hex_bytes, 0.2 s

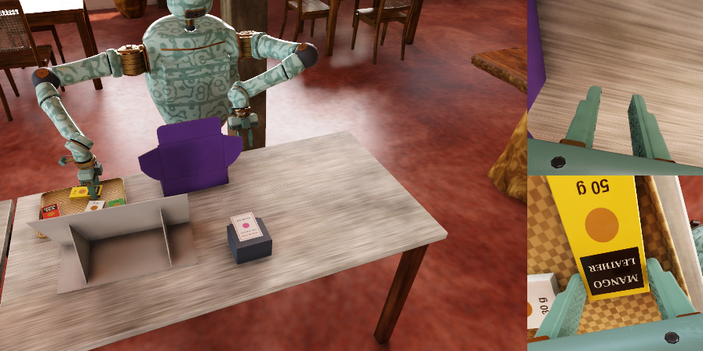R -629 1001 1128, 1 100 -1, -16 1 99, 57. L -61 920 1318, 12 93 -34, 94 0 35, 28. Base. Camera 1020, 1 63 77, 100 -1 0

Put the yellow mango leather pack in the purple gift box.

7FF7FF7A9800800800894800800800800800800BEF800800800
